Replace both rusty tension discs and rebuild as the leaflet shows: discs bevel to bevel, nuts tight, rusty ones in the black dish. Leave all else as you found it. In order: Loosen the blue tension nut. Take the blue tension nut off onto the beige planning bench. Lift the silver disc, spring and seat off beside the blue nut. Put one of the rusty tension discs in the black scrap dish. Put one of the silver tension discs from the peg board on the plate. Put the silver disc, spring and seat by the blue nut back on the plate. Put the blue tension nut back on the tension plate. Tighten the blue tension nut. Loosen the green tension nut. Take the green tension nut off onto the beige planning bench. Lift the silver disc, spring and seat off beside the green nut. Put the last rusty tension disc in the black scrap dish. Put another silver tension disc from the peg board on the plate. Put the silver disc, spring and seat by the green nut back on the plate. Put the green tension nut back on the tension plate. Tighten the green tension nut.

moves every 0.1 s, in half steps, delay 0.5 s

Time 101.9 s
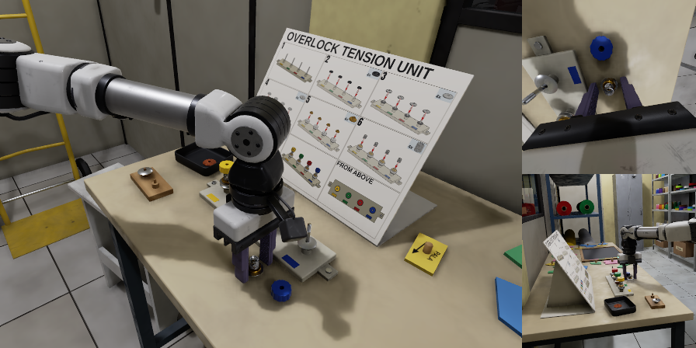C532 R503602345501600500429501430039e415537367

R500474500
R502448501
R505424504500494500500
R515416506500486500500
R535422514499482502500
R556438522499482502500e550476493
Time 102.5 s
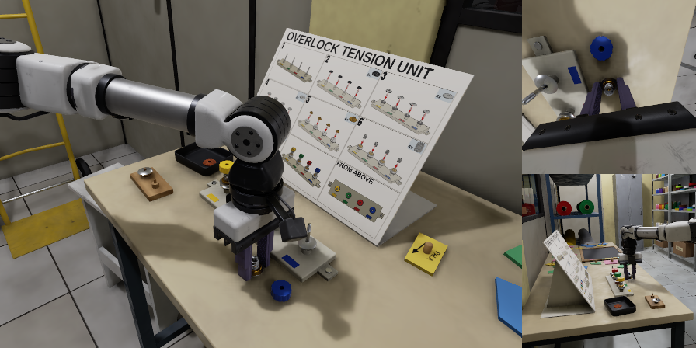C532 R503602345500600500429501430029e415536367

R576468529500482500500
R583494532500482500500
R565512526500486500500
R540520517501490498500
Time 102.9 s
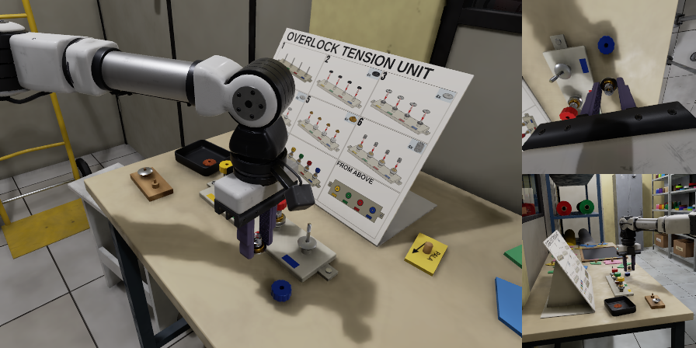C532 R505587346501600500433501426029e418528368

R517516508
hold
R502502501
hold
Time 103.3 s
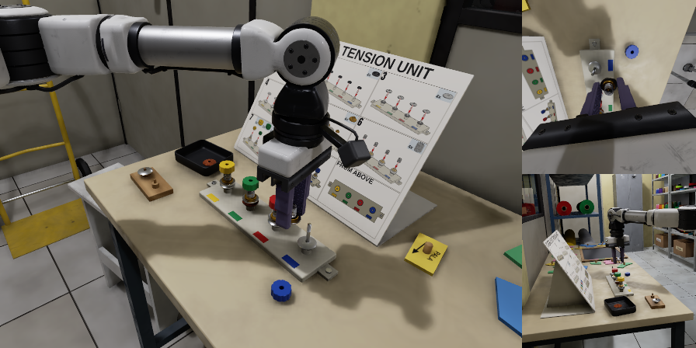C532 R520581351500600499443499418029e431527365

hold
hold
hold
R501500498
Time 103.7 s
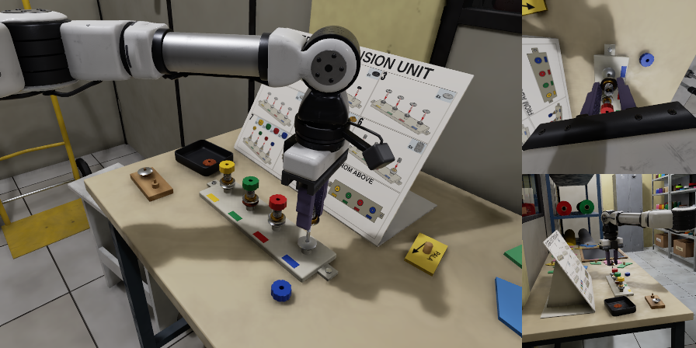C532 R523583353501600500445500416029e433528364

R501504498
R501508498
R500512500
R500512500
R500512500
R500510500
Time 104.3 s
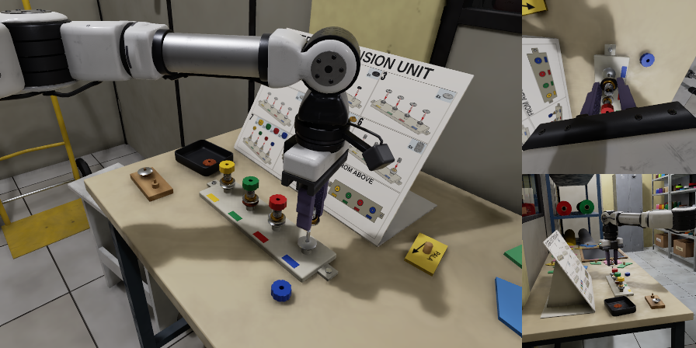C532 R523584353501600500445500416029e433528364

R500510500
R500510500
R500512500
R500512500
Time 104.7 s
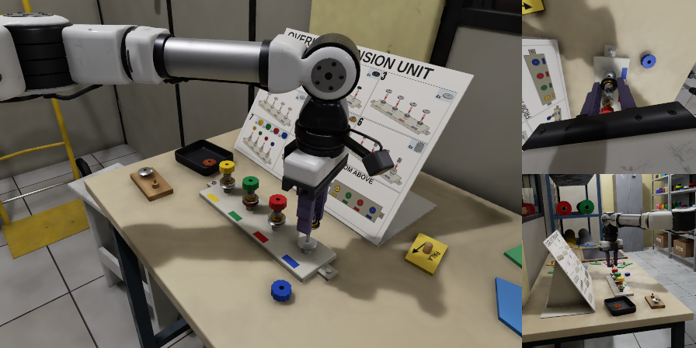C532 R523586353501600500445500416029e433529364

R500510500
R500510500
R500510500
R500512500
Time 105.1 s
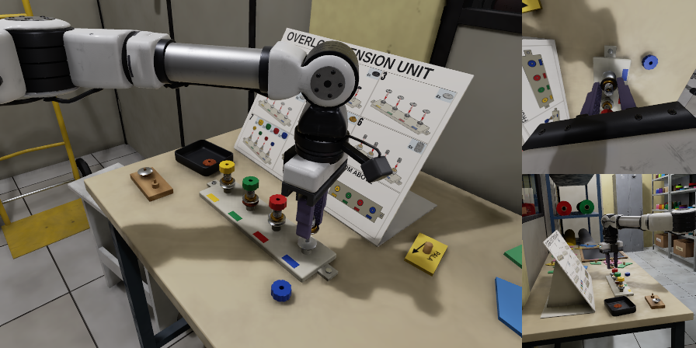C532 R523588353501600500445500416029e433530364

R500510500
R500510500
R500510500
R500512500
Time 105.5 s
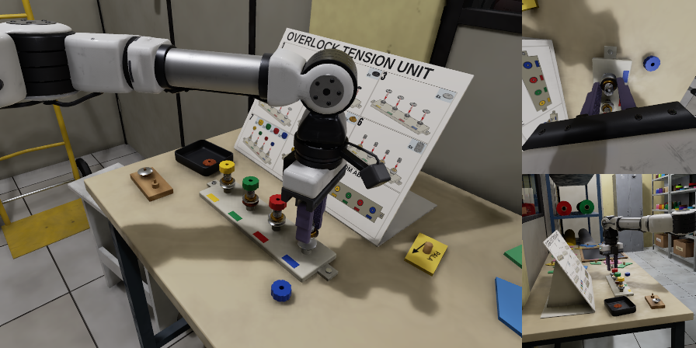C532 R523590353501600500445500416029e433531364

R500508500
R500504500
hold
hold
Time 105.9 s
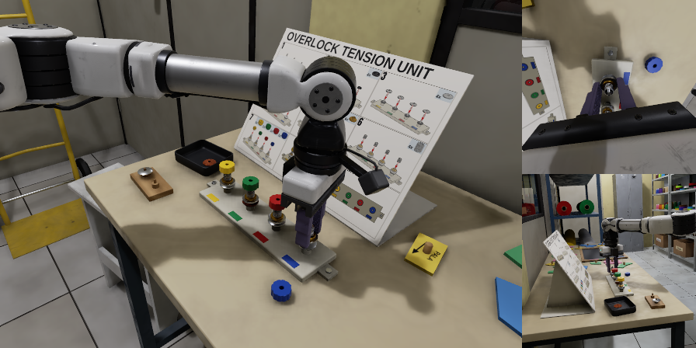C532 R523592353501600500445500416029e433532364

R500500500500500500511
hold
hold
hold
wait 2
